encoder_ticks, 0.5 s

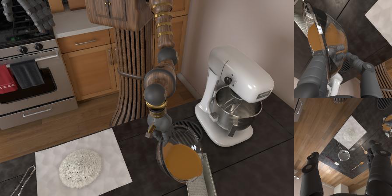R joints 111 -22 6 8 -116 -66, 669 23 672, 0 0 -100, 0 100 0, 126, tips 0 -75 145, 23 74 147, 0 74 147, -23 74 147. L joints 37 23 69 10 -104 71, 632 473 234, 2 15 -99, -14 -98 -16, 1, tips 0 14 144, 23 -6 145, 0 -4 145, -23 -5 145. Torso joints 926. Camera 1125 613 961, -66 -27 -70, -38 93 0
3309,1803,2122,2143,731,1296,126,0,-75,145,23,74,147,0,74,147,-23,74,147,2471,2307,2829,2160,861,2852,1,0,14,144,23,-6,145,0,-4,145,-23,-5,145,926

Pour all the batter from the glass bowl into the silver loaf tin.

3309,1803,2122,2143,731,1296,126,0,-75,145,23,74,147,0,74,147,-23,74,147,2521,2350,2759,2261,853,2872,0,0,-17,125,23,6,140,0,0,144,-23,10,137,926
